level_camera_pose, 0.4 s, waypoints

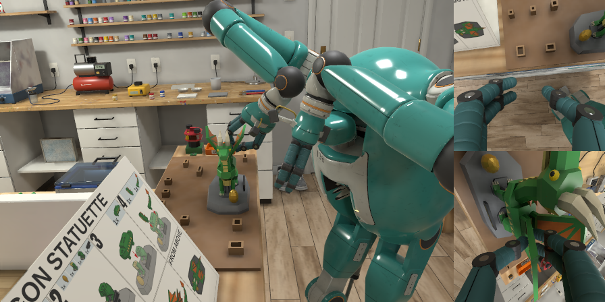R 6 337 922, -55 76 35, -81 -59 3, 2, tips 0 -9 145, 12 10 147, -12 10 146. L 103 331 685, -37 93 -4, 19 12 97, 36, tips 0 27 145, 12 -26 147, -12 -26 147. Base. Camera 1372, -2 36 93, 100 5 0
R501584480445576535419441503002t500500500i500500500m500500500 L526583421463593496519512597036t500500500i500500500m500500500 B500500500

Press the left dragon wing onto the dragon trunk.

R508572475446576536419441503031t500484500i500512500m500512500
